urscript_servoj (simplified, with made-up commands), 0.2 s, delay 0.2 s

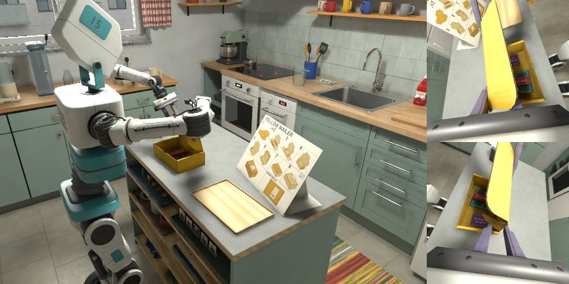R joints 103 43 -103 103 -73 52 -42, 499 -61 165, 17 51 -84, 97 7 23, 32. L joints 112 53 -114 111 -72 47 -40, 487 120 164, 23 -49 -84, -97 -4 -24, 34. Torso joints 398. Base. Camera -203 -1300 808, 49 76 -43, 84 -54 0
right: servoj([1.7932, 0.7524, -1.7921, 1.8059, -1.2763, 0.9156, -0.7321])
right: rq_move(190)
left: servoj([1.9570, 0.9210, -1.9903, 1.9393, -1.2576, 0.8284, -0.7027])
left: rq_move(187)
set_torso([0.398])
set_base([0.000, 0.000, 0.0000])

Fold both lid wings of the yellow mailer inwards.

right: servoj([1.8100, 0.8011, -1.8316, 1.9320, -1.4279, 0.8278, -0.6266])
right: rq_move(191)
left: servoj([1.9844, 0.9625, -2.0358, 2.0617, -1.4391, 0.7489, -0.5819])
left: rq_move(188)
